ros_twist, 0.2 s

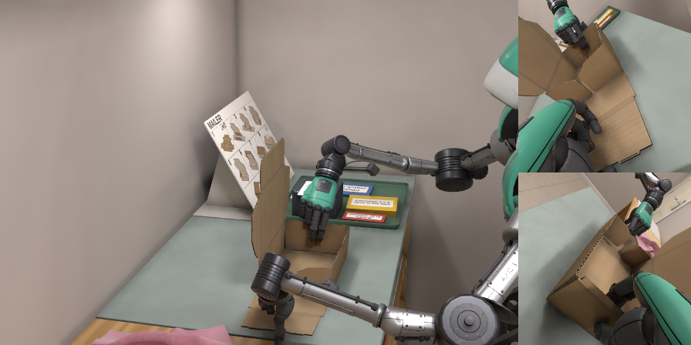R 556 -109 44, 18 7 -98, -3 100 6, 4, tips 16 41 121, 22 60 124, 6 61 124, -10 44 56, -22 42 51. L 548 257 1, 8 -17 -98, -11 98 -17, 26, tips 16 -18 106, 16 -75 108, 6 -43 74, -10 -40 66, -22 -39 60. Base. Camera 232 1517 736, 26 -91 -31, -96 -27 -1

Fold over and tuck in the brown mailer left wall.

right_twist: {linear: {x: 0.000, y: 0.000, z: -0.010}, angular: {x: 0.00, y: 0.00, z: 0.00}}
right_gripper: {position: 0.000}
right_thumb: {thumb_x: 0.000, thumb_y: 0.000, thumb_z: 0.000}
right_index: {index_x: 0.000, index_y: 0.000, index_z: 0.000}
right_middle: {middle_x: 0.000, middle_y: 0.000, middle_z: 0.000}
right_ring: {ring_x: 0.000, ring_y: 0.000, ring_z: 0.000}
right_little: {little_x: 0.000, little_y: 0.000, little_z: 0.000}
left_twist: {linear: {x: 0.001, y: -0.042, z: 0.007}, angular: {x: -0.09, y: 0.00, z: 0.00}}
left_gripper: {position: 0.027}
left_thumb: {thumb_x: 0.000, thumb_y: 0.000, thumb_z: 0.000}
left_index: {index_x: 0.000, index_y: 0.000, index_z: 0.000}
left_middle: {middle_x: 0.000, middle_y: 0.000, middle_z: 0.000}
left_ring: {ring_x: 0.000, ring_y: 0.000, ring_z: 0.000}
left_little: {little_x: 0.000, little_y: 0.000, little_z: 0.000}
cmd_vel: {linear: {x: 0.000, y: 0.000}, angular: {z: 0.00}}
